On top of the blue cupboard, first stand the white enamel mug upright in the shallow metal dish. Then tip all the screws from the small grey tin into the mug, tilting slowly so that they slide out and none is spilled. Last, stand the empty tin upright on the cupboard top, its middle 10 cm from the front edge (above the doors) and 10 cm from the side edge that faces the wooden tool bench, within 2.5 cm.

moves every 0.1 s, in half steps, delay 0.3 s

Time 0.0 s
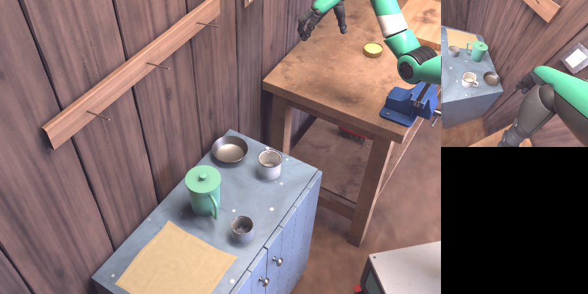C547 R577752612500600500401500483119t521486652i530630654m506630655

hold
R497506495t500504501i500495501m500495500
R490516484
R478532470497502500500t500504501i500495500m500495500
R469548458494506501500t500505501i500498500m500499500
R462562447492510501500t500510502i500495501m500498500
R459568442488516503500t500501500i500501500
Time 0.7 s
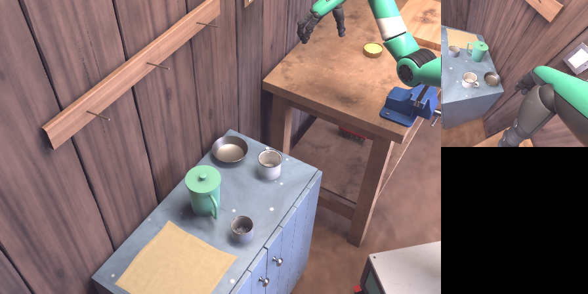C547 R576754610500600500401500483114t521490653i530624655m506626654

R456572440482520504500i500501500
R456572440479522504500
R456572440479522504500
R456572440479524504500
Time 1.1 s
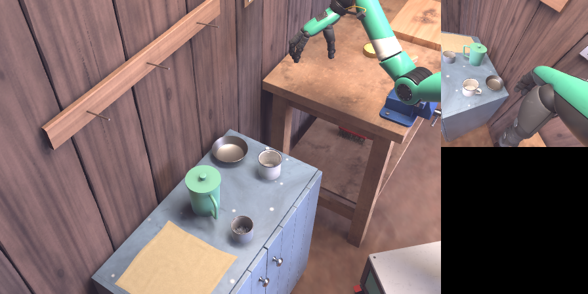C547 R567768598498600492400497493107t521496654i530622655m506624654

R454572438479524507500
R454570438479524507500
R454572438479524504500
R453570440479524504500
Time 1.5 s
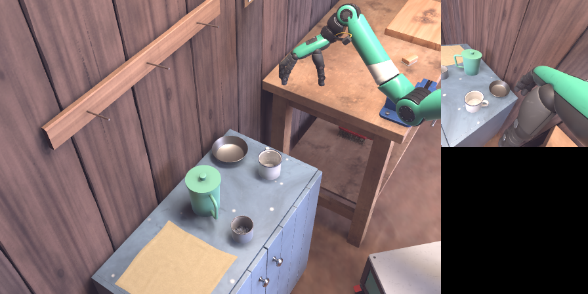C547 R557784583493597476401496512110t521493653i530623655m506623654

R454570438479524504500
R454570438481524505500
R454572438481524505500
R456574440482522506500
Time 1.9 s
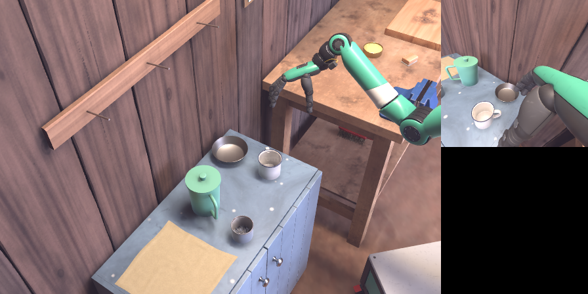C547 R546800569485592463405496531110t521493653i530623655m506623654

R459574445486516504500
R464570452490510503500
R474558465496506502500
R486542479499504502500
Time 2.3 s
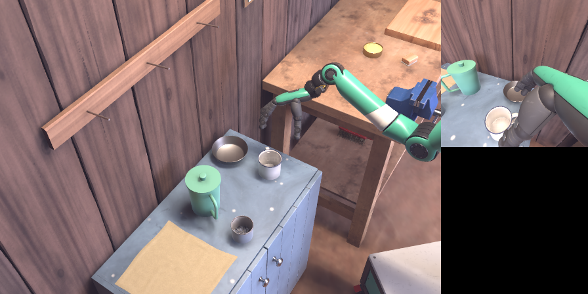C547 R536816555475585453411499546110t521493653i530623655m506623654

R495526491
hold
hold
hold
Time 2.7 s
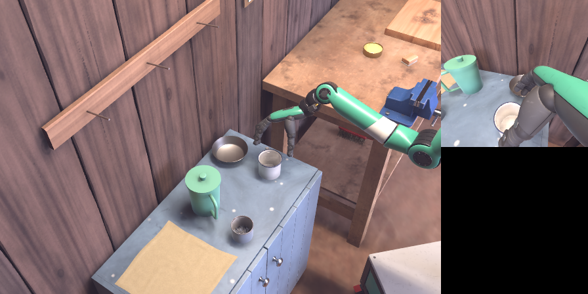C547 R531827548473583451413501550110t521493653i530623655m506623654

hold
R494508498t500502500i500498500m500497500
R491518495t500505501m500498500
R493528492t500502500m500498500
R496536492t500504500i500496500m500495500
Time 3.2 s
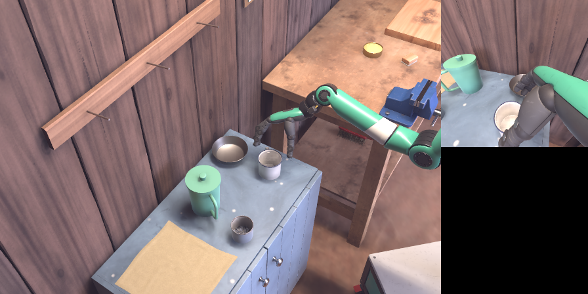C547 R531828548472583451413500550110t521493653i530623655m506623654

R495542491
R496542489t500503500i500496500m500495500
R495534491t500503500m500499500
R495526493t500512501i500493501m500496500
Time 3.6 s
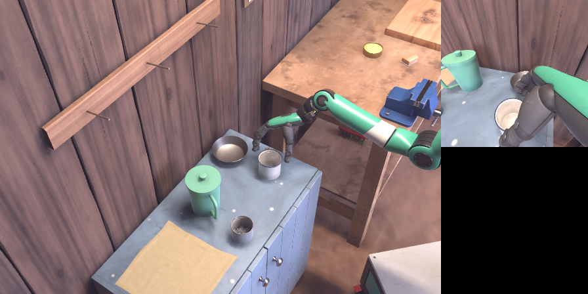C547 R529834547472583451413500550102t522497654i530620655m506620654

R498514496t500499500i500501500m500499500
Rt500506500i500495500m500496500
R501500498t500495499i500502499m500501500
hold
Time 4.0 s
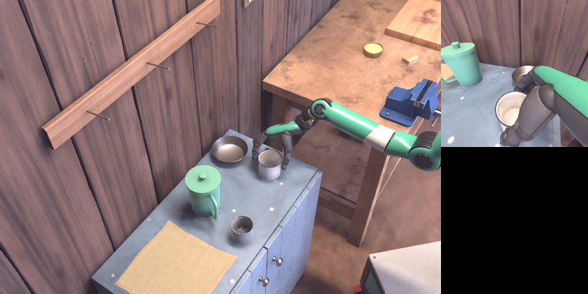C547 R528842545472583451413501550091t522503654i530614655m506615654

R500500500t500499499i500500499m500497500
Rt500504500i500496500m500495500
Ri500494500m500495500
R500500500t500505500i500494500m500495500
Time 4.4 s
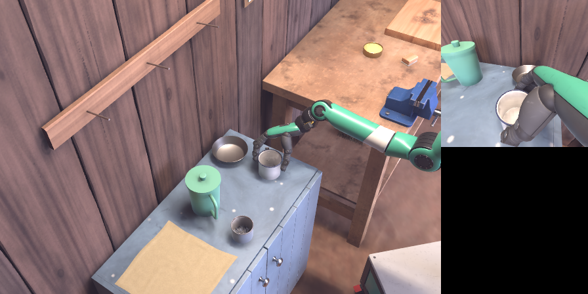C547 R528842545472583451413500550091t521503654i530614655m506614654

Ri500495500m500495500
Rt500504500i500494500m500495500
Rt500499500i500495500m499500500
Rt500505500i500497500m500499500
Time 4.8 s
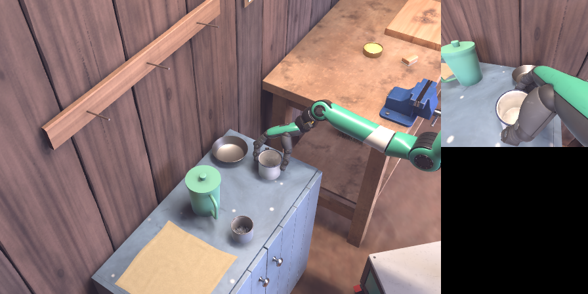C547 R528842545472583451413500550081t522507653i530608654m506608654

Rt500517499i500491500m500495499
Rt501529498i500484499m500491499
Rt502531497i500481499m500490499
Rt502532496i500479498m500488498
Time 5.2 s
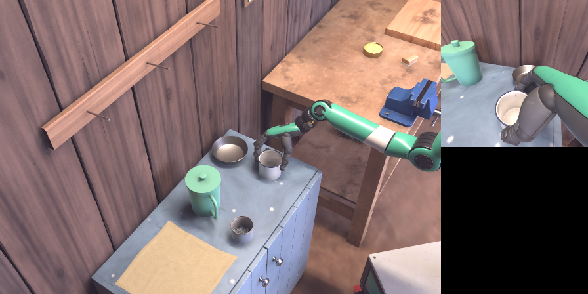C547 R528842545472583451413500550077t522508653i530604654m506606655

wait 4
R500488500
R496472502500502500500
R484456508502508501500
R472448513500518500500
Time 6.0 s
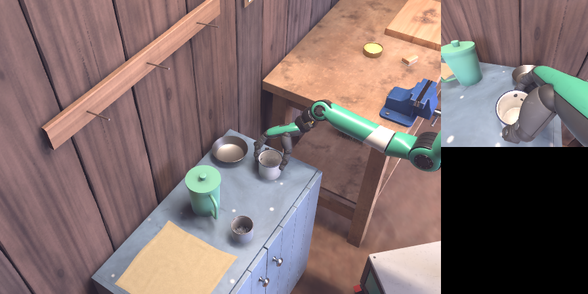C547 R528842545472583451413500550073t521511653i530604655m505605654

R467452520500526500500
R464462523500532500500
R461472523500536500500
R460478525500536500500
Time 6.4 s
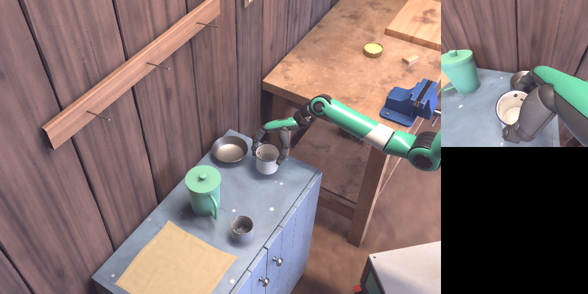C547 R525834546469583454417500556073t521511653i530604655m505605654

R461482527502536501500t503531496
R459488529503536500500
R458494528501536498500
R456496529500536500500
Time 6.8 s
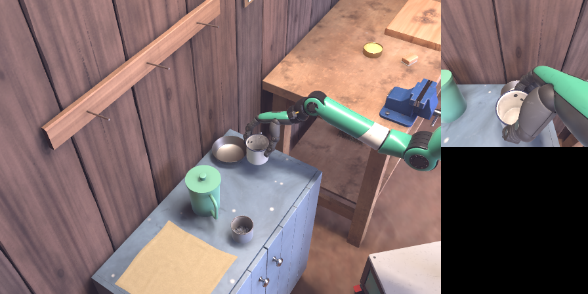C547 R516827552458583462434501575073t521511653i530604655m505605654

R456502527502536501500
R455506525503534500500
R449510526503532500500
R449512526503528500500
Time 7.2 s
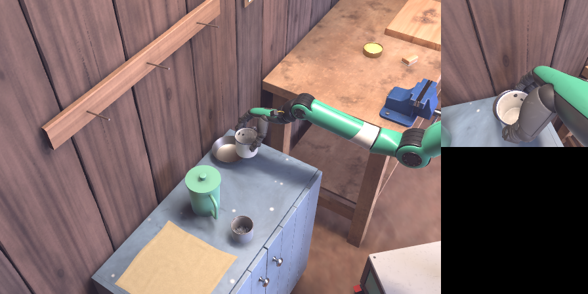C547 R506825559450583475457501590073t521511653i530604655m505605654

R458510521501518498500
R470506515
R487504507
hold
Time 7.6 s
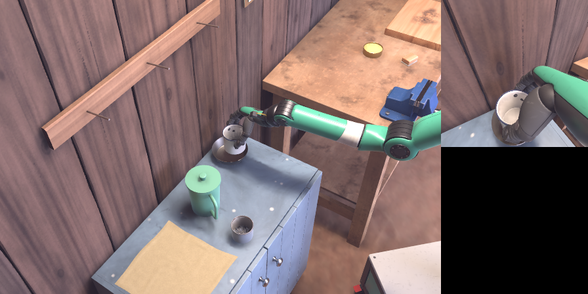C547 R495828565445583488479501598073t521511653i530604655m505605654

R500500500
R500498500502502501500
hold
R500500500500500500500
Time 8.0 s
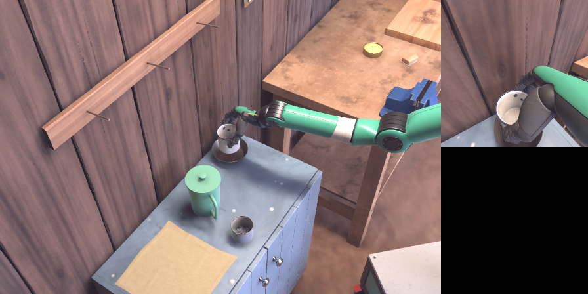C547 R491829567445583489482501598073t521511653i530604655m505605654

Rt504531496i499479497
hold
R501500498
R503512500
